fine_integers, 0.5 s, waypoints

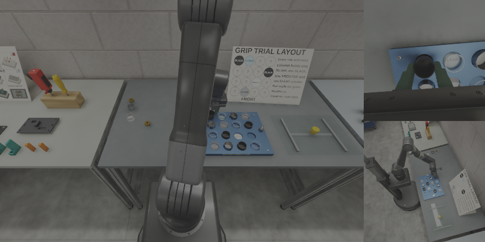R 506 -152 54, 12 1 -99, 0 -100 -1, 38. Base. Head 0 49. Camera -90 -1 670, 66 0 -75, 0 -100 0
50647,-15163,5390,-31290,-3,-1922,3806,0,0,0,-7,8510

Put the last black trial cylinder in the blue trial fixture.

50592,-15121,4779,-31400,-18,-1907,3406,4,-11,-6,-33,8501
